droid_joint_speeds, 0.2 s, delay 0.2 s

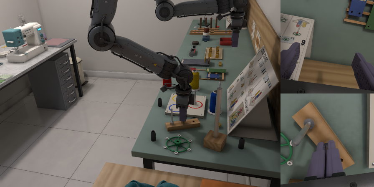R joints -22 6 -24 84 8 -62 17, 221 -140 50, 0 0 -100, 0 100 0, 6. L joints 0 1 7 100 6 -100 -13, 427 306 263, 0 0 -100, 0 100 0, 94. Torso joints 775. Base. Camera 347 -1099 688, -28 84 -47, 96 28 -7

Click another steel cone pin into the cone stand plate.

[-0.07, 0.13, -0.38, 0.41, 0.34, -0.30, 0.05, 1.00, 0.00, 0.00, 0.00, 0.00, 0.00, 0.00, 0.00, 0.00, -0.001, 0.000, 0.000, 0.00]
